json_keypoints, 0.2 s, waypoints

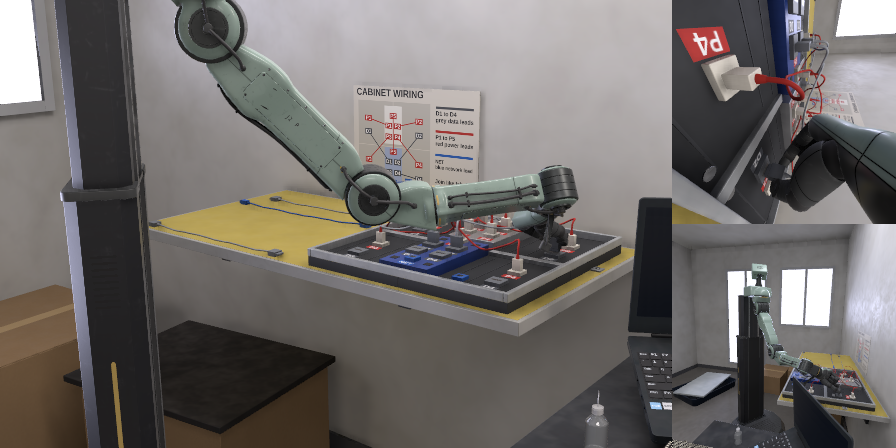R 778 124 63, 69 41 -59, -51 86 -1, 9, tips 20 36 148, 21 74 150, 8 54 76, -13 52 68. Base. Camera 61 -1481 531, 15 96 -24, 99 -16 -2
{"arm": {"points": [695.1, 74.5, 133.5, 785.9, 111.4, 62.8, 771.0, 136.3, 62.6], "thumb": [20.2, 36.1, 147.9], "index": [20.9, 74.4, 149.6], "middle": [8.4, 53.9, 75.7], "ring": [-13.3, 52.0, 67.6]}, "base": [0.0, 0.0, 0.000]}

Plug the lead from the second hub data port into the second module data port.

{"arm": {"points": [695.2, 74.5, 131.4, 783.7, 115.3, 60.7, 773.4, 132.5, 60.6], "thumb": [21.8, 51.8, 143.5], "index": [23.7, 58.8, 144.6], "middle": [8.3, 54.1, 76.2], "ring": [-13.3, 52.1, 67.6]}, "base": [0.1, 0.0, 0.000]}
